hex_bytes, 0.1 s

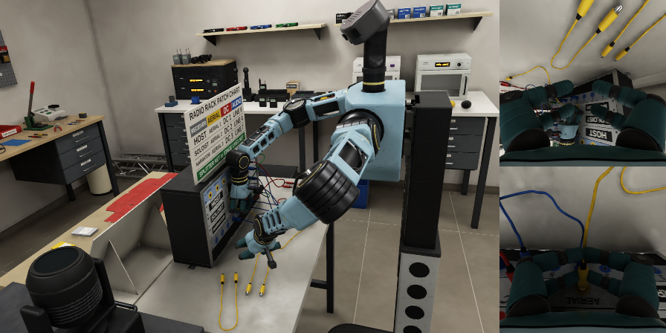R -86 704 1235, -1 100 1, -31 0 -95, 0, tips 19 -5 107, 19 6 108, -19 12 108, -19 -12 108. L -42 682 970, -23 77 60, -93 0 -37, 21, tips 19 18 109, 19 -19 109, -19 -19 109, -19 19 109. Base. Camera 1607, -3 38 92, 100 8 0

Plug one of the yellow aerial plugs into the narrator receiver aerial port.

7DF8037FD800800800FFF8008008008008008008008008008008008008017FB7FD800800800D10800800800800800800800800800800800800800800800
